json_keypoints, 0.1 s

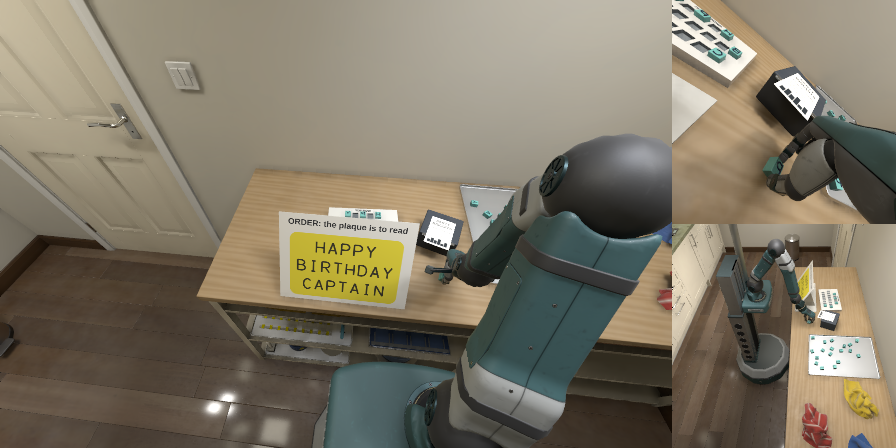R 447 -101 24, -5 0 -100, 96 -26 -5, 11, tips 15 29 124, 15 64 125, 6 45 62. Base. Camera 16 182 747, 63 7 -77, 12 -99 0
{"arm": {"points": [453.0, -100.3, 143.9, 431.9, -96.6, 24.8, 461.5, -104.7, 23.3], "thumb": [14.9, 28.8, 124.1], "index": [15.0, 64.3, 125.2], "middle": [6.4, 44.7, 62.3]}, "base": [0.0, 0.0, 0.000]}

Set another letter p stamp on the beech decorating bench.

{"arm": {"points": [453.9, -100.0, 143.6, 430.8, -95.9, 24.6, 464.5, -105.2, 22.9], "thumb": [14.9, 24.7, 124.1], "index": [15.0, 67.7, 125.2], "middle": [6.3, 44.2, 63.0]}}
